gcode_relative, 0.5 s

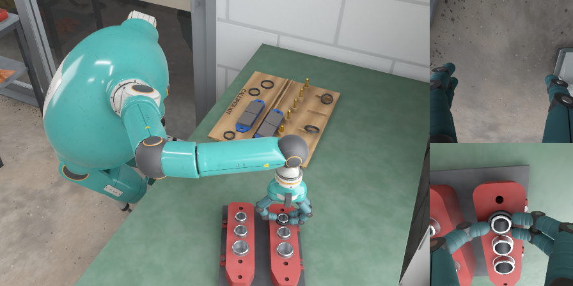R 457 -584 903, 2 -1 -100, 99 -13 2, 28, tips 0 -24 129, 12 22 131, -12 21 130. L 85 354 216, 0 0 -100, 0 -100 0, 126, tips 0 75 145, 12 -74 147, -12 -74 147. Base. Camera 242 -1273 1812, 5 73 -68, 100 -7 0

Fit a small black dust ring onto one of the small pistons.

T1 G91 G1 X0.0 Y1.1 Z24.7 A0.0 B0.0 C0.0 S39.6
T1 M100 (thumb) 0.0 -24.2 9.0
T1 M100 (index) 0.0 22.4 7.0
T1 M100 (middle) 0.0 21.1 6.5
